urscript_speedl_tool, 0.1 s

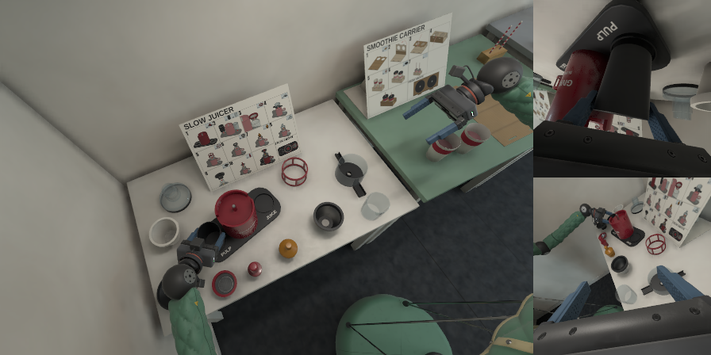R 400 617 479, -78 55 -30, -18 26 95, 110. L -234 864 249, 16 61 78, -98 0 19, 78. Base. Camera 972, -4 88 47, 100 5 0

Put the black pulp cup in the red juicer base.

speedl(in_tool([0.000, 0.000, 0.000, 0.00, 0.00, 0.00]), a=5) # right
rq_move(0) # right
speedl(in_tool([0.039, 0.000, 0.030, 0.00, 0.00, 0.00]), a=5) # left
rq_move(83) # left
set_base([0.000, 0.000, 0.00])
